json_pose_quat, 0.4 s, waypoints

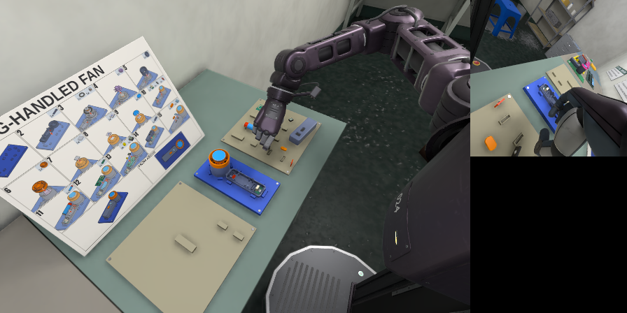R 387 -185 61, 12 1 -99, -3 100 1, 12, tips 15 22 90, 14 57 92, 5 37 62, -8 34 54, -18 34 48. Base. Camera 278 238 561, 27 -55 -79, -91 -42 -2
{"arm": {"position": [0.387, -0.185, 0.061], "rotation": [0.059, -0.017, 0.998, 0.004], "gripper": 0.012, "thumb": [0.015, 0.022, 0.090], "index": [0.014, 0.057, 0.092], "middle": [0.005, 0.037, 0.062], "ring": [-0.008, 0.034, 0.054], "little": [-0.018, 0.034, 0.048]}, "base": [0.000, 0.000, 0.000]}

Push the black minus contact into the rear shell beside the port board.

{"arm": {"position": [0.392, -0.218, 0.049], "rotation": [0.068, -0.071, 0.995, 0.007], "thumb": [0.015, 0.022, 0.091], "middle": [0.005, 0.037, 0.061], "ring": [-0.008, 0.034, 0.055], "little": [-0.017, 0.033, 0.050]}}
